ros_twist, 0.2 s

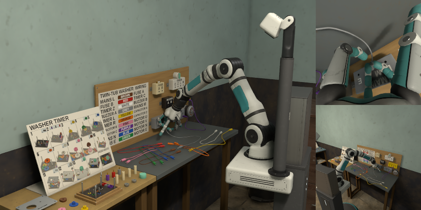R 679 -276 54, 48 -7 -87, 86 -13 48, 16, tips 0 -17 133, 112 -36 130, 8 17 133, -8 10 129, -113 -37 129. Base. Camera -268 1811 721, 42 -88 -22, -90 -43 0

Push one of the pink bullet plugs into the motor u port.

twist: {linear: {x: 0.023, y: -0.005, z: 0.012}, angular: {x: -0.06, y: -0.42, z: -0.01}}
gripper: {position: 0.017}
thumb: {thumb_x: 0.000, thumb_y: 0.000, thumb_z: 0.000}
index: {index_x: 0.000, index_y: 0.000, index_z: 0.000}
middle: {middle_x: 0.000, middle_y: 0.000, middle_z: 0.000}
ring: {ring_x: 0.000, ring_y: 0.000, ring_z: 0.000}
little: {little_x: 0.000, little_y: 0.000, little_z: 0.000}
cmd_vel: {linear: {x: 0.000, y: 0.000}, angular: {z: 0.00}}
